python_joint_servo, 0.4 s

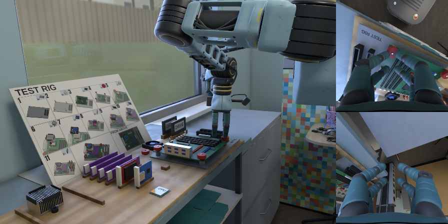R joints 100 49 -111 68 -65 97 -51, 489 -331 133, -35 14 -93, -38 -92 0, 23, tips 19 -20 131, 19 19 131, -19 19 131, -19 -19 131. L joints 101 4 -114 102 -87 67 -149, 365 -44 62, 6 3 -100, -43 90 0, 10, tips 19 14 131, 19 -12 131, -19 -13 131, -19 13 131. Torso joints 676. Base. Camera -5 783 342, 56 -80 -22, -82 -56 -5
right.servo_j([1.739, 0.854, -1.939, 1.195, -1.133, 1.686, -0.884])
right.gripper.move(0.023)
right.move_thumb(0.019, -0.020, 0.131)
right.move_index(0.019, 0.019, 0.131)
right.move_middle(-0.019, 0.019, 0.131)
right.move_ring(-0.019, -0.019, 0.131)
left.servo_j([1.762, 0.071, -1.984, 1.778, -1.513, 1.178, -2.604])
left.gripper.move(0.010)
left.move_thumb(0.019, 0.014, 0.131)
left.move_index(0.019, -0.012, 0.131)
left.move_middle(-0.019, -0.013, 0.131)
left.move_ring(-0.019, 0.013, 0.131)
torso.move(0.676)
base.move(0.000, 0.000, 0.000)

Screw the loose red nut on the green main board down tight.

right.servo_j([1.740, 0.854, -1.938, 1.197, -1.133, 1.686, -0.882])
right.move_middle(-0.019, 0.019, 0.130)
right.move_ring(-0.019, -0.018, 0.130)
left.servo_j([1.777, 0.069, -1.989, 1.785, -1.505, 1.181, -2.497])
left.gripper.move(0.023)
left.move_thumb(0.019, 0.017, 0.132)
left.move_index(0.019, -0.023, 0.133)
left.move_middle(-0.019, -0.016, 0.131)
left.move_ring(-0.019, 0.015, 0.131)
